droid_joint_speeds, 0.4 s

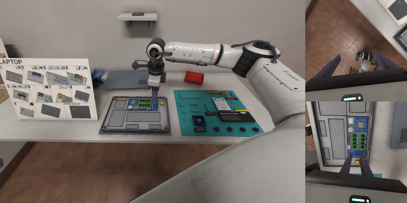R joints 89 41 -90 93 -91 90 -6, 501 -206 868, 1 0 -100, 84 -54 0, 30. L joints 110 79 -84 126 -72 108 -106, 320 340 998, 0 0 -100, 42 -91 0, 128. Torso joints 305. Base. Head -24 47. Camera 143 -32 1274, 62 -28 -73, -41 -91 0

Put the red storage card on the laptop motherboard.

[0.03, 0.82, -0.04, 0.31, 0.01, -0.03, 0.39, 0.30, 0.00, 0.00, 0.00, 0.00, 0.00, 0.00, 0.00, 0.00, 0.002, 0.000, 0.000, 0.000, 0.00, 0.00]
